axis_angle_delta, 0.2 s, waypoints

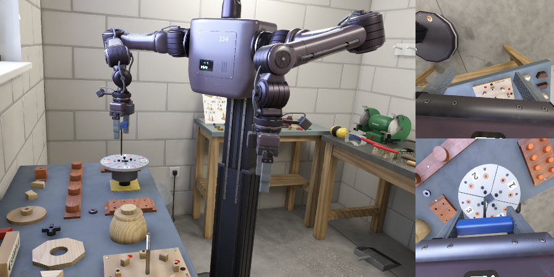R 315 -281 219, -1 0 -100, -89 -46 1, 79. L 439 380 253, 0 0 -100, 84 54 1, 110. Base. Camera 1192 745 552, -79 -56 -25, -59 80 7

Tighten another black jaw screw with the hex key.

right position: 0.0 0.4 0.1; rotation: 0.00 0.00 1.00 25.9; gripper: 6.9
left position: 0.0 0.0 0.0; rotation: -0.99 -0.11 0.04 0.1
base: 0.0 0.0 0.0
